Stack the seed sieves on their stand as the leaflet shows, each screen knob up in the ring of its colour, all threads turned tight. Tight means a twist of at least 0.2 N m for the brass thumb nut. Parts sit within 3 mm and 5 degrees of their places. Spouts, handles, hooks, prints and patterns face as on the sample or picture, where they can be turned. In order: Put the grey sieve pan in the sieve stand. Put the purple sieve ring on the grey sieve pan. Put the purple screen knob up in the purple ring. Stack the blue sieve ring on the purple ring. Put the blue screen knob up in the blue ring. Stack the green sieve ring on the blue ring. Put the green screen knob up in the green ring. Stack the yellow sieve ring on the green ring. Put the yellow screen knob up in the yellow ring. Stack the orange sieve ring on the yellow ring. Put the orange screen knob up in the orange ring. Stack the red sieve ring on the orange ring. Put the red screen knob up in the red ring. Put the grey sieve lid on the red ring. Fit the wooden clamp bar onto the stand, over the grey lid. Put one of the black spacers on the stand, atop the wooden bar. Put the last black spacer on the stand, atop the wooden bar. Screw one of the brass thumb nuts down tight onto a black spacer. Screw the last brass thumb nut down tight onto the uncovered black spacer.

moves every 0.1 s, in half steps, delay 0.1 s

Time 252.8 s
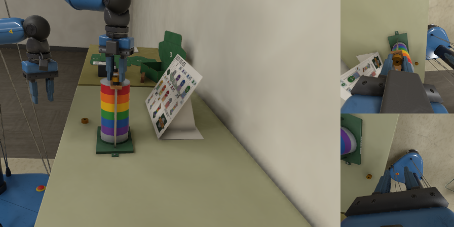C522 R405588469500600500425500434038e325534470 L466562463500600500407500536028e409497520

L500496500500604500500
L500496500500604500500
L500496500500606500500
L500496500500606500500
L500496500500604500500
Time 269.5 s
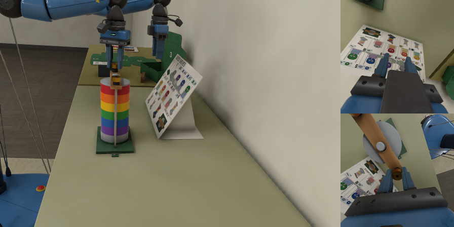C522 R458561500500600500406500533027e381513483 L494558544500600500468500595046e417512560

R504498501500608500500
R504498501498610500500
R506498501498610500500
R506498501500610500500
R506498500500610500500
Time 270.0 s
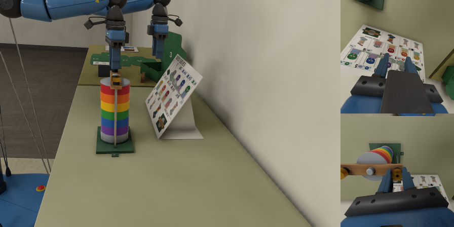C522 R458562500500600500481500598027e381513483 L494557545500600500468500595046e417512560

R506498500498610500500
R506498500498610500500
R507498498500610500500
R505498497498608500500
R505498497498608500500
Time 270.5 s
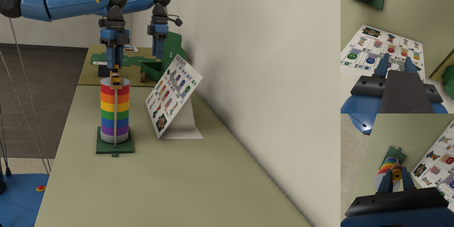C522 R458562501500600500575500566027e381513483 L494558545500600500468500595046e417512560

R505498497498610500500
R505498495498610500500
R503498495498610500500
R503498495498610500500
R501498496500610500500
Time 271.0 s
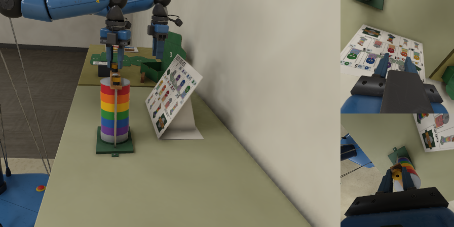C522 R458562501500600500595500468027e381513483 L494558545500600500468500595046e417512560

R501498496500610500500
R501498496500602502500
R501498496500562500500
R499498498500522500500
hold
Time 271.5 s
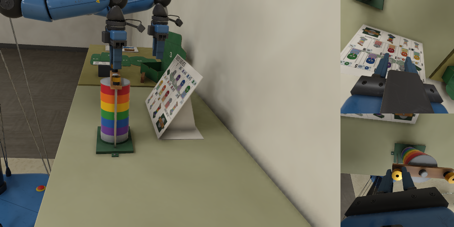C522 R459562501500600500543500410027e381513483 L494558545500600500468500595046e417512560

hold
R499498498500494500527 L498498500
R499498498500480500500
R499498498500446502500
R499498498500410502500
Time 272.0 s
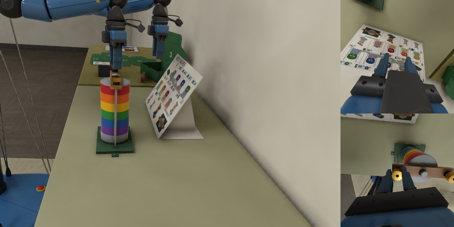C522 R459562501500600500553500415030e381512483 L494558545500600500468500595046e417512560

R500498498500394500500
R500498500500390500500
R500500500500392500500
R500500500500392500500
R498500500500392500500
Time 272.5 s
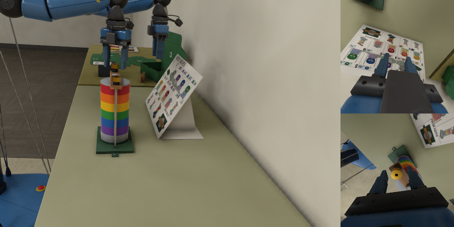C522 R459562500500600500600500499054e381512483 L494558544500600500468500595046e417512560

R498498500500392500500
R500498500500392500500
R500500500500392500500
R500500502500392500500
R500500502500392500500
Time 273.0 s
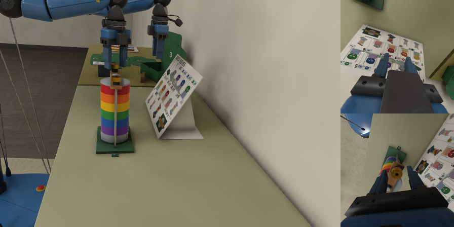C522 R459561500500600500552500585054e381513483 L494558545500600500468500595046e417512560

R500500500500392500500
R498500500500392500500
R498498500500392500500
R500498500500390500500
R500500500500392500500
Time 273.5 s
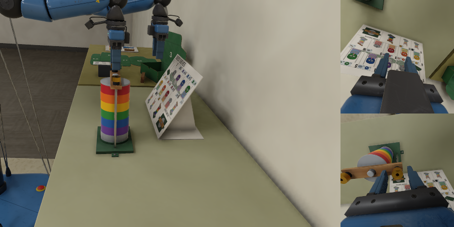C522 R459561500500600500453500588054e381513483 L494558545500600500468500595046e417512560

R500500500498392500500
R498500500498392500500
R498500500500392500500
R500500500500392500500
R500498500500392500500
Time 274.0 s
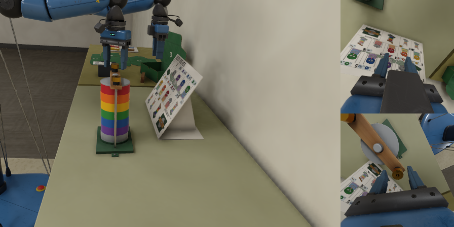C522 R459562500500600500400500505054e381513483 L494558545500600500468500595046e417512560

R500498500500392500500
R500498500500392500500
R500500500500392500500
R500500500500392500460
R498500500500392500460
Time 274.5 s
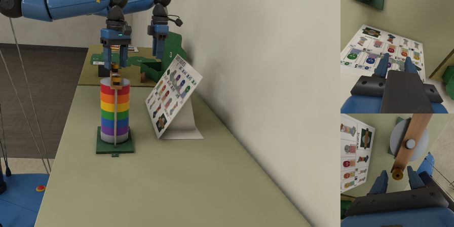C522 R459562500500600500445500417054e381512483 L494558545500600500468500595046e417512560

R498498500500398500460
R500498500500436500500
R500498500500480500460
R500500500500498500467
hold
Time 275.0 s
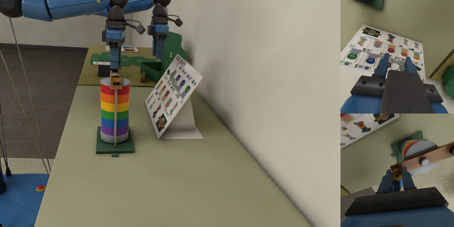C522 R459561500500600500501500400027e381512483 L494558545500600500468500595046e417512560

hold
hold
R500500500500546500500
R500500500498592500500
R500500500498608500500
R500500500500610500500
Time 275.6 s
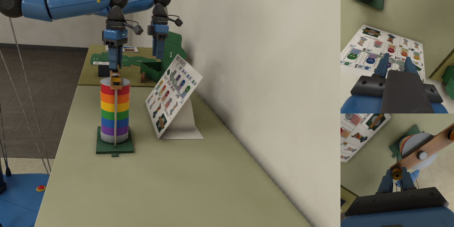C522 R459561500500600500448500415027e381512483 L494558544500600500468500595046e417512560

R500500500500610500500
R500500500498608500500
R500500500498608500500
R502500500500610500500
R501500502500610500500
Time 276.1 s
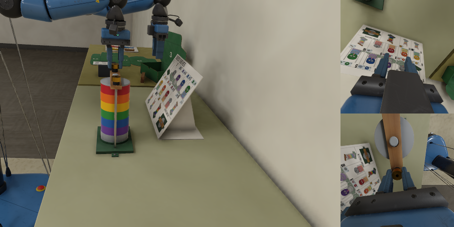C522 R458562500500600500400500492027e381513482 L494558544500600500468500595046e417512560

R501500502500610500500
R504500501500610500500
R504500501500608500500
R504498501500608500500
R504498501500610500500
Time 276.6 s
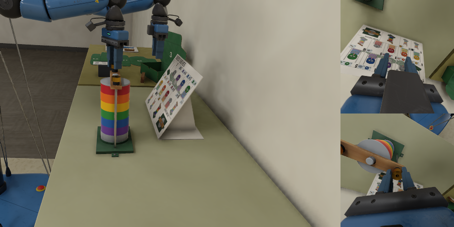C522 R458562500500600500442500582027e381513483 L494557545500600500468500595046e417512560

R506498501500610500500
R506498500500610500500
R506498500500610500500
R506498500500610500500
R504498499500610500500
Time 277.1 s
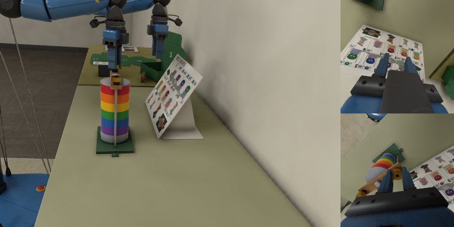C522 R458562501500600500542500591027e381513483 L494557545500600500468500595046e417512560

R505498497500608500500
R505498497500608498500
R505498497500610498500
R505498497500610498500
R503498497500610498500
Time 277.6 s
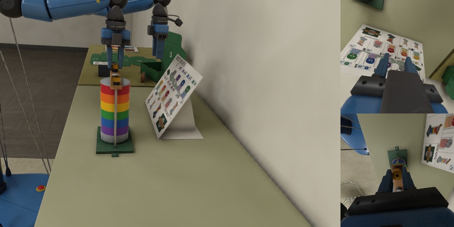C522 R458562501500600500600500509027e381512483 L494558545500600500468500595046e417512560

R503498497500610498500
R503498497500610498500
R501498496499610498500
R501498496498602500500
R501498496498562500500
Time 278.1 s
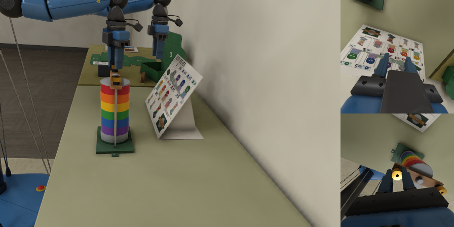C522 R458562501500600500559501419027e381512483 L494558545500600500468500595046e417512560

R500498498498522500500
hold
hold
R500498498498494500527
R499498498498482500500
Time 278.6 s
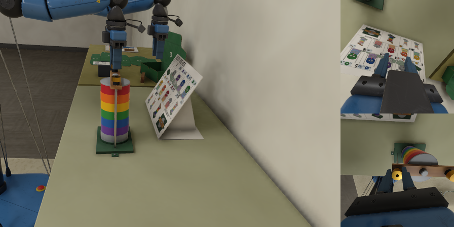C522 R459562501500600500543500410027e381512483 L494558545500600500468500595046e417512560

R499498498498446500500
R500498498498410500500
R499498498500394500500
R498500500500392500500
R500500500500392500500
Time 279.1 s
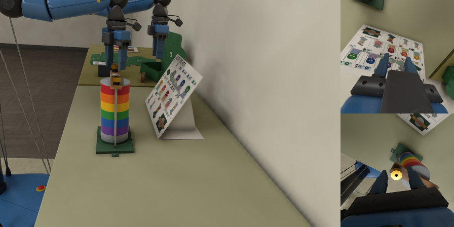C522 R459561500500600500591500458054e381512483 L494558544500600500468500595046e417512560

R500500502500392500500
R500498502500392500500
R500500500500390500500
R498500500500390500500
R498500500500392500500
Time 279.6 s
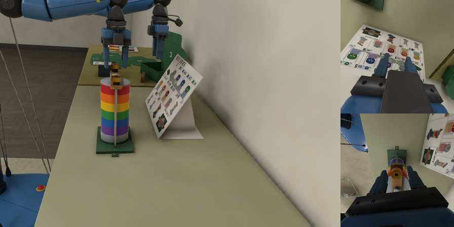C522 R459562500500600500582500558054e381513483 L494558545500600500468500595046e417512560

R500498500500392500500
R500500500500392500500
R500500500500392502500
R498500500500392502500
R500498500500392500500
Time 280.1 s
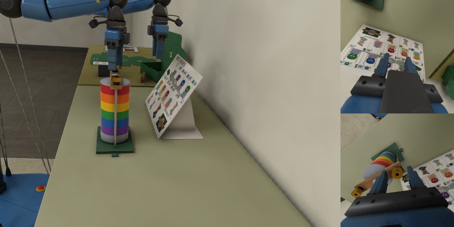C522 R459562500500600500482500598054e381512483 L494558545500600500468500595046e417512560

R500498500500392500500
R500498500500392500500
R498500500500392500500
R498500500500392500500
R500500500500392500500
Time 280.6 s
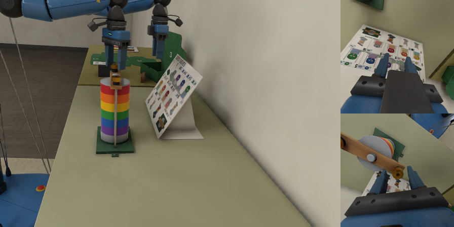C522 R458562500500600500410500545054e381512483 L494558545500600500468500595046e417512560

R500500500500392500500
R500500500500392500500
R500498500500392500500
R500498500500392500500
R498498500500392500500
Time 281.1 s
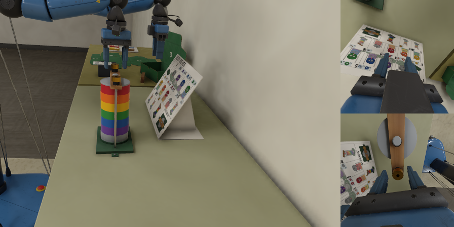C522 R459562500500600500416500446054e381512483 L494558545500600500468500595046e417512560

R498500501500392500460
R500500502500392500460
R500500500500400500460
R500500500500438500460
R500500500500478500469
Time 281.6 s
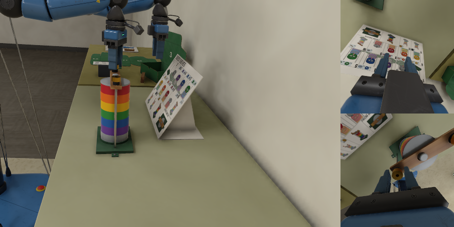C522 R459562500500600500496500400028e381512483 L494558545500600500468500595046e417512560

hold
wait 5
R500500498
hold
hold
R500500498500546500500
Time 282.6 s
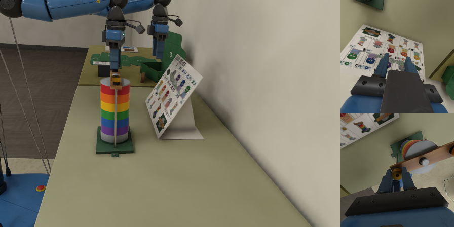C522 R459562500500600500500500400027e381512483 L494558545500600500468500595046e417512560

R500500498500592500500
R500500498500608500500
R500500498500610500500
R500500500500610500500
R500500500500610500500
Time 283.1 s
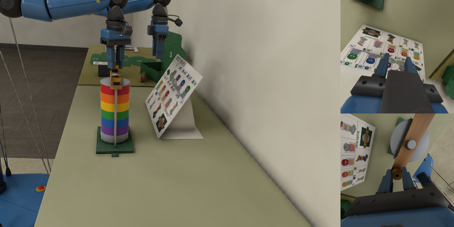C522 R458562500500600500418500443027e381512483 L494558545500600500468500595046e417512560

R502500500500608500500
R502500500500608500500
R502500500500610500500
R502500500500610500500
R504500501500608500500
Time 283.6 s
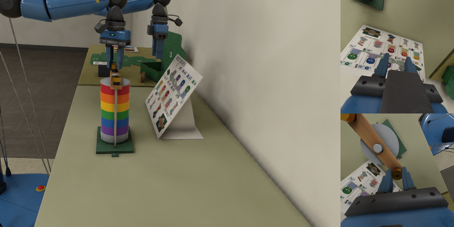C522 R458562500500600500410500543027e381513483 L494557545500600500468500595046e417512560

R504500499500610500500
R504500499500610500500
R506500500498610500500
R506498500500608500500
R506498500500608500500
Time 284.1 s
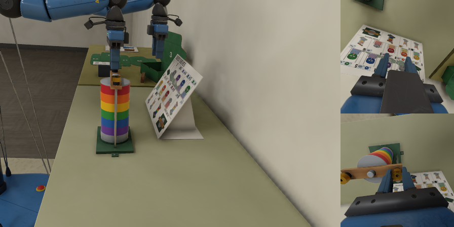C522 R458562500500600500491500600027e381513483 L494557545500600500468500595046e417512560

R507498498498610500500
R507498498498610500500
R507498498500610500500
R505498495500610500500
R505498495498610500500
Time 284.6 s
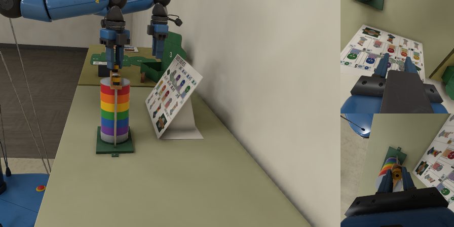C522 R458562501500600500587500549027e381513483 L494557545500600500468500595046e417512560

R505498495500610500500
R505498495500610500500
R503498495500610500500
R503498495500608500500
R503498495500608500500
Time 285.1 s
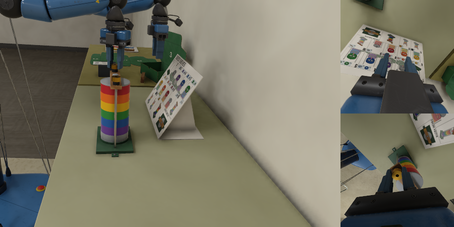C522 R458562501500600500586500450027e381513483 L494558545500600500468500595046e417512560

R501498494500610500500
R501498494500604500500
R501498496500564500500
hold
hold
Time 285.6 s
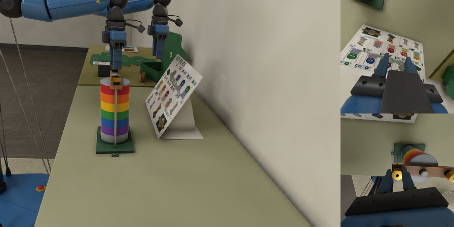C522 R459562501500600500543500410027e381513483 L494558545500600500468500595046e417512560

R501498496500500500500
hold
R501498496500498500527
R501498496500494500500
R499498496500482500500
R499498496500446500500
R500498498500408500500
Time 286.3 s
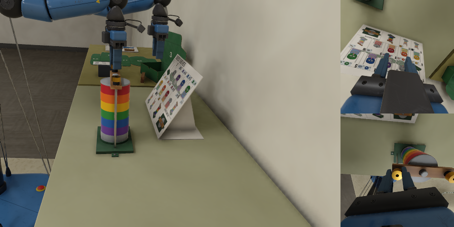C522 R459562500500600500552500415039e381513483 L494558545500600500468500595046e417512560

R500500500500392500500
R500500500500392500500
R498500501500392502500
R498498501500392502500
R500498500500392500500
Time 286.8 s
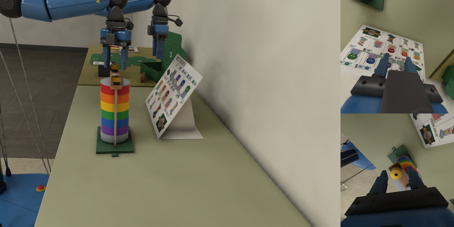C522 R458562500500600500600500499054e381512483 L494558545500600500468500595046e417512560

R500500498500392500500
R500500500500392500500
R500498500500392500500
R500498500500392500500
R498500500500392500500
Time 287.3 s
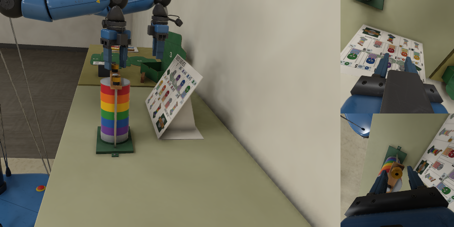C522 R459562500500600500552500585054e381512483 L494558545500600500468500595046e417512560

R498500500500392500500
R500500500500392500500
R500500500500392500500
R500500500500392500500
R500498500500392500500
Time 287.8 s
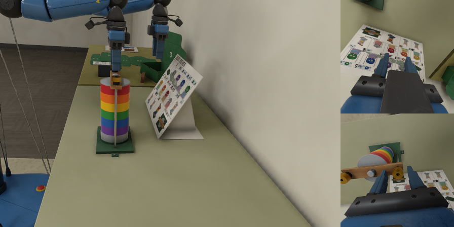C522 R459562500500600500453500588054e381513483 L494558545500600500468500595046e417512560

R500498502500392500500
R498500501500392500500
R498500500498392500500
R500500500498390500500
R500500500500392500500
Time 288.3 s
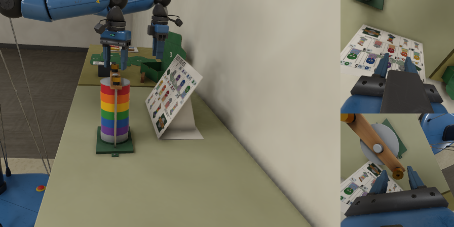C522 R459562500500600500400500505054e381513483 L494558545500600500468500595046e417512560

R500498500500392500500
R500498500500392500500
R500500500500392500500
R498500500500392500460
R498498500500392500460
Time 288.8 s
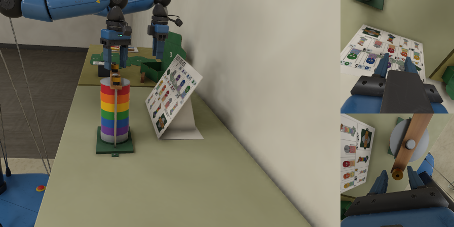C522 R459562500500600500445500417054e381513483 L494558545500600500468500595046e417512560

R500498500500400500460
R500500500500438500460
R500500500500478500463
R499500498
hold
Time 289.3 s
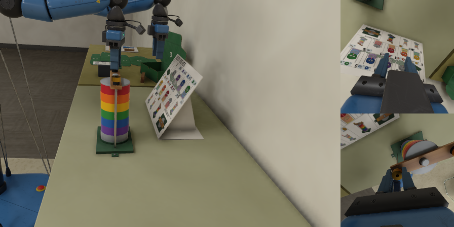C522 R459562500500600500501500400027e381512483 L494558545500600500468500595046e417512560

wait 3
R499500498500546500500
R499500498500594500500
R499500498500610500500
R498500500500610500500
R500500500500608500500
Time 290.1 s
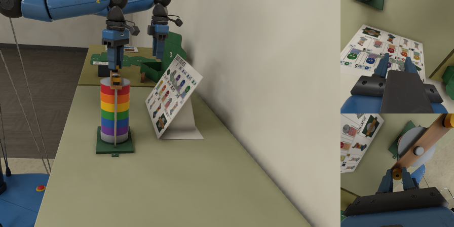C522 R459562500500600500439500421027e381513483 L494558545500600500468500595046e417512560

R500500500500608500500
R500500500500610500500
R502500500500610500500
R502500500500608500500
R504500501500608500500
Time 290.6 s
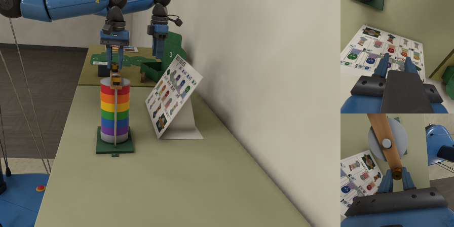C522 R458562500500600500401500513027e381513483 L494557544500600500468500595046e417512560

R504500501500610500500
R504500501500610500500
R506498501500610500500
R506498500500610500500
R506498500500608500500
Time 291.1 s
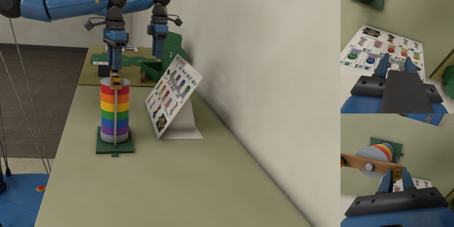C522 R458562500500600500461500592027e381513483 L494557545500600500468500595046e417512560

R506498500500610500500
R507498498500610500500
R507498498500610500500
R507498496500610500500
R507498496500610500500
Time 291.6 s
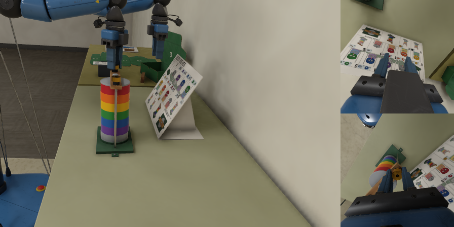C522 R458562501500600500560500580027e381513483 L494557545500600500468500595046e417512560

R507498496500610500500
R505498495500610500500
R506498493498608500500
R504498493498610500500
R504498493498610500500
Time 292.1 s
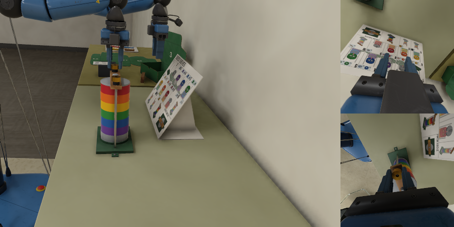C522 R458562501500600500599500489027e381513483 L494558545500600500468500595046e417512560

R502498492500610500500
R501498494500610500500
R501498494498602500500
R500498494500562500500
R499498496500526500500
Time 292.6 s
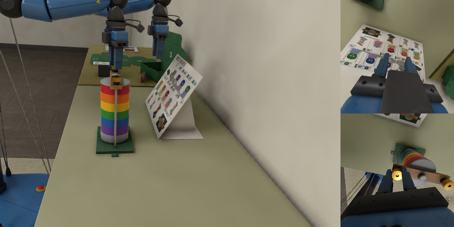C522 R459562501500600500549500413028e381513483 L494558545500600500468500595046e417512560

R501498496
hold
R501498496498506500512
R501498496498500500500
R501498496498488500500
R501498496500452500500
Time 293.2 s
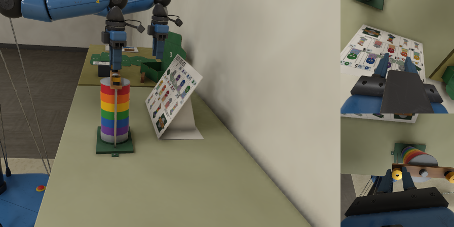C522 R459562500500600500548500412037e381513483 L494558545500600500468500595046e417512560

R500498498500416500500
R500500500498402500500
R500500502500400500500
R500498502500398500500
R500498500500398500500
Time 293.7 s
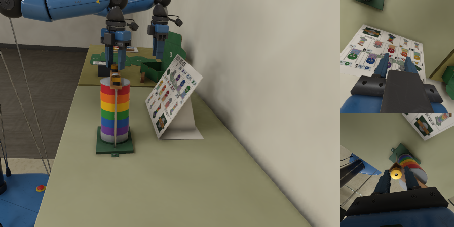C522 R459562500500600500596500473039e381513483 L494558544500600500468500595046e417512560

R498500500500398500500
R498500500500406500500
R500500500500442500500
R500498500500480500500
hold
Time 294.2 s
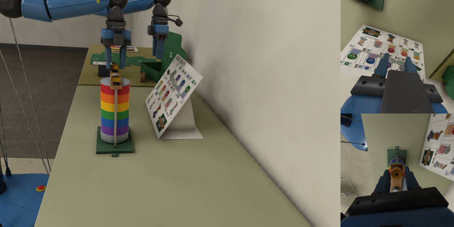C522 R459562500500600500589500546039e381513483 L494558545500600500468500595046e417512560

R498500500500500500460
hold
hold
hold
hold
